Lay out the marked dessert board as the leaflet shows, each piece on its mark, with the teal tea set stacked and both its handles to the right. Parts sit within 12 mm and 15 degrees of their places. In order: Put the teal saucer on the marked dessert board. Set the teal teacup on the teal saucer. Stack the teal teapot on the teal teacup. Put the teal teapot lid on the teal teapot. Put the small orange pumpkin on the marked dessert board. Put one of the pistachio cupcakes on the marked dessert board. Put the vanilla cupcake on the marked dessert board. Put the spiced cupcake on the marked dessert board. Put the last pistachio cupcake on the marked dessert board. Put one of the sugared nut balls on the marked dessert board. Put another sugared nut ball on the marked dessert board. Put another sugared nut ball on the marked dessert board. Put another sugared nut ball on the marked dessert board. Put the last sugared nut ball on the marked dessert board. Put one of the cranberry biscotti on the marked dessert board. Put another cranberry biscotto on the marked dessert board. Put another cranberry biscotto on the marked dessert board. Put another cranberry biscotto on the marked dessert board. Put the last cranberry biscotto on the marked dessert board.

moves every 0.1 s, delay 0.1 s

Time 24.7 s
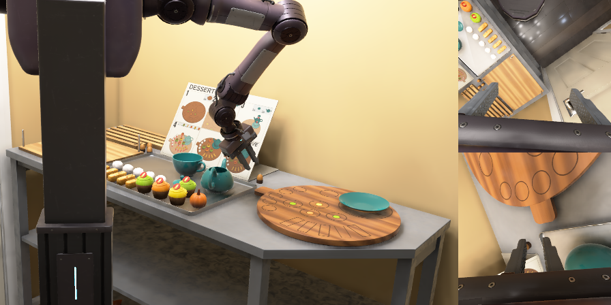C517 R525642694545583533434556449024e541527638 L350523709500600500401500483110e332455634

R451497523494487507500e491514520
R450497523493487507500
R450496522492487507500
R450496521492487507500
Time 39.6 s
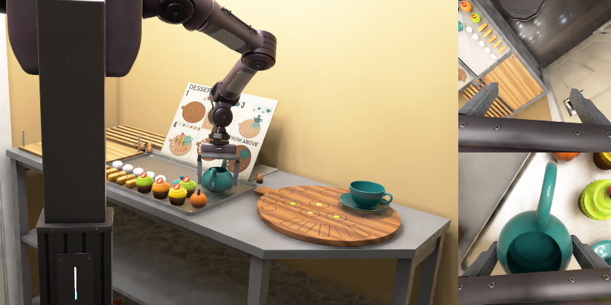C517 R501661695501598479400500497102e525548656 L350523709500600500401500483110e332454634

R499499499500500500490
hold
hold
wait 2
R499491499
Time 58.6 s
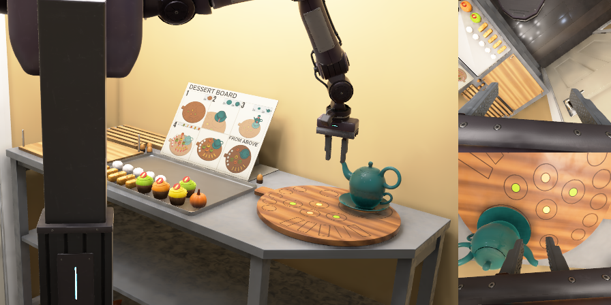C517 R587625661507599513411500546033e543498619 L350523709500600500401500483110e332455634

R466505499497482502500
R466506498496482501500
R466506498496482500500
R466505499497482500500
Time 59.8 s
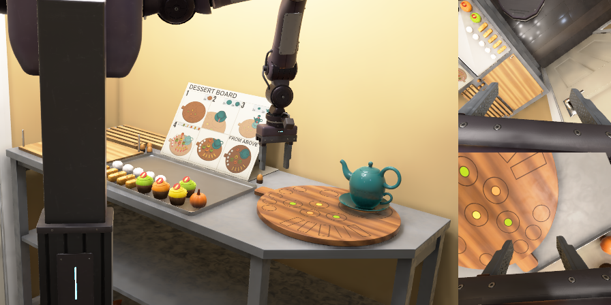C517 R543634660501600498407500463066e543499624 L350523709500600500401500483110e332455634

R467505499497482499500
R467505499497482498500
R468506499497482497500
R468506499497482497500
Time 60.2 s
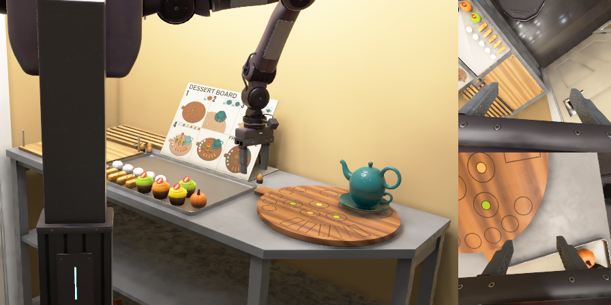C517 R526637659505600493423500436066e544505627 L350523709500600500401500483110e332455634

R467505499498482497500
R468505499498482497500
R468505500498483497500
R467506500498482497500
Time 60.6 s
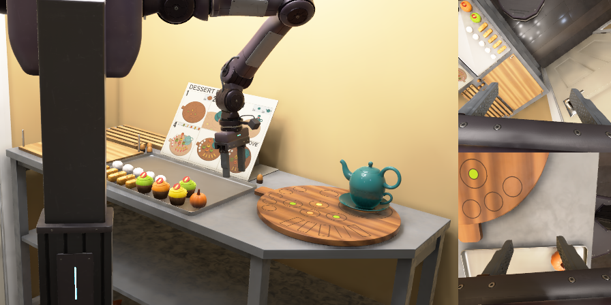C517 R512640659512599492444500417066e544516632 L350523709500600500401500483110e332455634

R468506500498482496500
R468506500499482496500
R469508500499483496500
R472511499499486497500
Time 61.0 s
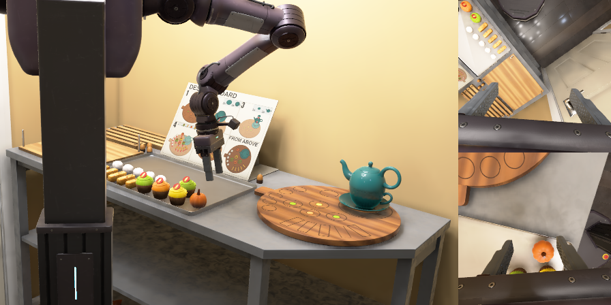C517 R498643659520598494470500405066e540531638 L350523709500600500401500483110e332455634

R477512499500490498500e486526515
R488507499500494499500
hold
hold
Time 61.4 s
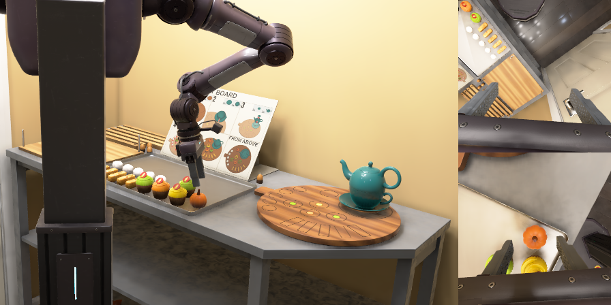C517 R488647659524597497486500401066e535542643 L349523709500600500401500483110e332455634

hold
R499500499
R499507499
R500519499
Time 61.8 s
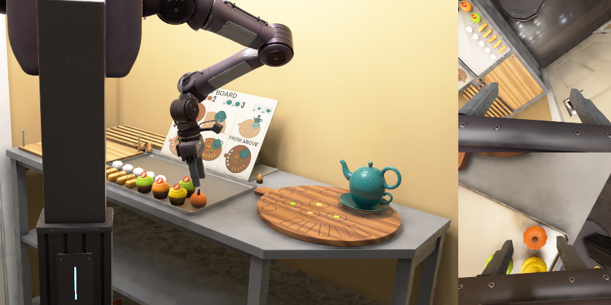C517 R488647659523597496486500401066e535542643 L350522709500600500401500483110e332455634

R500527498
R500528498
R500522499501500500478
R499515499
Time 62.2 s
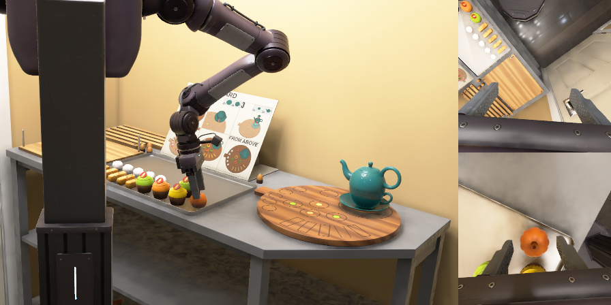C517 R489656659524597496486499401066e533547643 L350523709500600500401500483110e332455634

R499509499
R499504499
hold
hold
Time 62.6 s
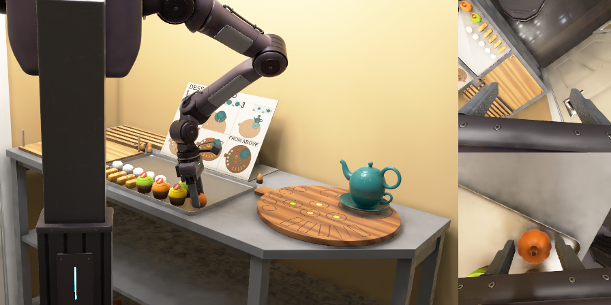C517 R489663659524597497486500401054e532549643 L350523709500600500401500483110e332455634

hold
hold
R499500499500500500494
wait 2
R502487500
R507474501
R523473506
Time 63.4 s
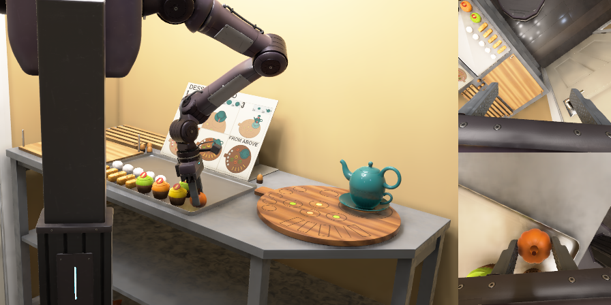C517 R489661659523597497486500401049e532548643 L350523709500600500401500483110e332455634

R538479509
R547487511
R551493513
R551496513
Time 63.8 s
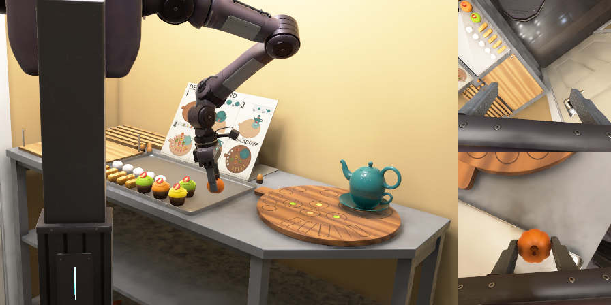C517 R504652663524597497486500401049e539535639 L350523709500600500401500483110e332455634

R551497513
R551497513
R550497513
R550497512
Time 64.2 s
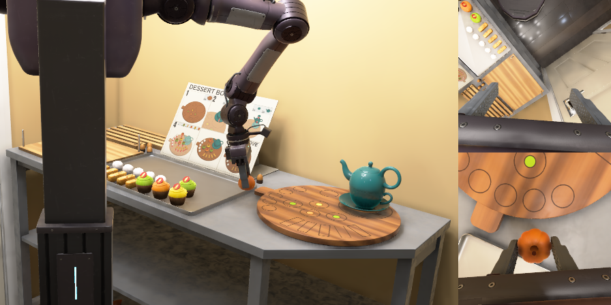C517 R524651669523597496486500401049e542525635 L350523709500600500401500483110e332455634

R551497512
R551497513
R551497513500501499500
R550497513
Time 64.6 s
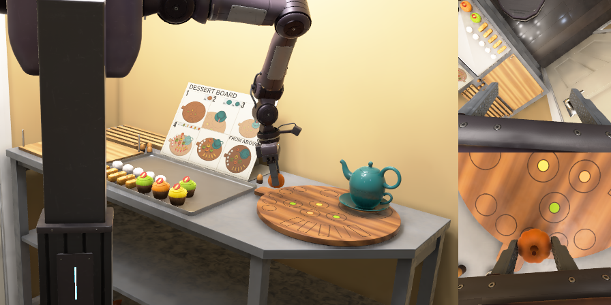C517 R547650676523597497486500401049e543522634 L350523709500600500401500483110e332455634

R550497512
R550498513
R549499513
R545504511
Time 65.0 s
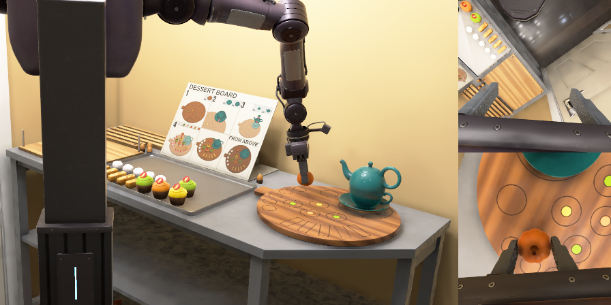C517 R573649684523597496485500401049e542527637 L350523709500600500401500483110e332455634

R540508509e484530525
R527512506e481528527
R514514504e480527524
R505514501
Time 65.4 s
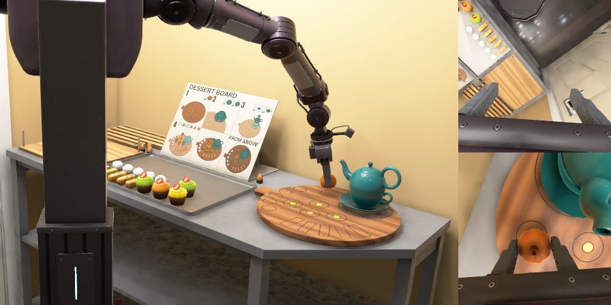C517 R590653689523597496485500401049e535539646 L350522709500600500401500483110e332455634

R500510499500500499512
R498504498
R499500498
hold
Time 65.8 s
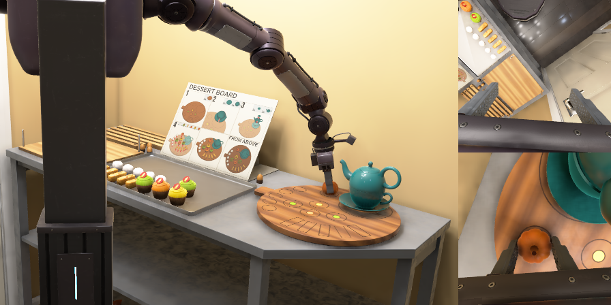C517 R591658689524597496485500401049e530546651 L349523709500600500401500483110e332455634

hold
hold
R498498498
hold
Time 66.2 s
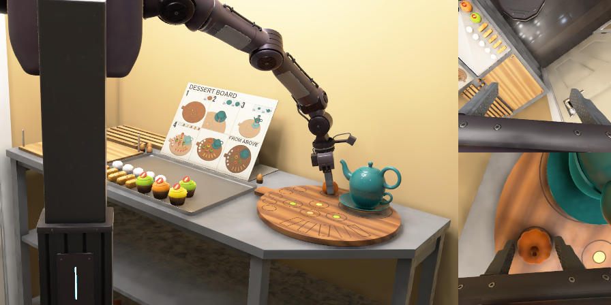C517 R592659690524597496485500401061e529546651 L350523709500600500401500483110e332455634

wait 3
R498498498
R497497497
R497497497
hold
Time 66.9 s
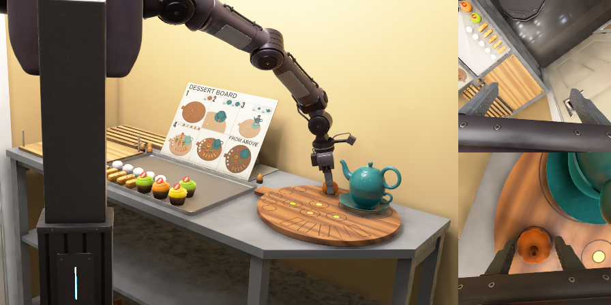C517 R591659689524597496485500401061e530546650 L350523709500600500401500483110e332455634

hold
R498484498
R495472498501499500500
R477477496501497503500
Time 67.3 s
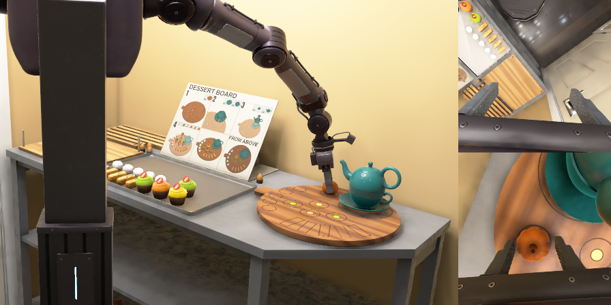C517 R591656689524597496485500401061e533542648 L350523709500600500401500483110e332455634

R455489496501495506509
R446494496501493506500
R445495496500493507500
R444496497500493507500
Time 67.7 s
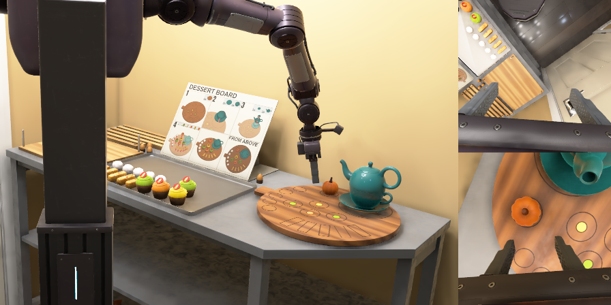C517 R575650688518598499493500400061e541528639 L350522709500600500401500483110e332455634

R445496497500493507500
R445495497500493508500
R445495496500492508500
R445496495500492507500
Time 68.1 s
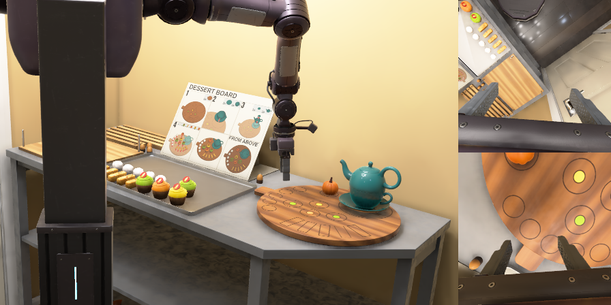C517 R551648686508600500503500400070e543523635 L350523709500600500401500483110e332455634

R446496495500493507500
R446495496499493507500
R445495496499493507500
R445495496499493507500
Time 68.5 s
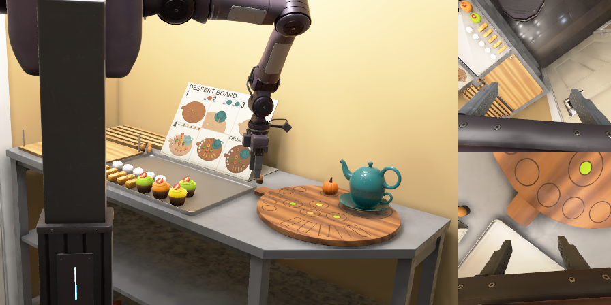C517 R527646684497600500515500401070e543521635 L350522709500600500401500483110e332455634

R446495496499493507500
R445495496498492507500
R445496496498492507500
R446497495498493507500e493516515
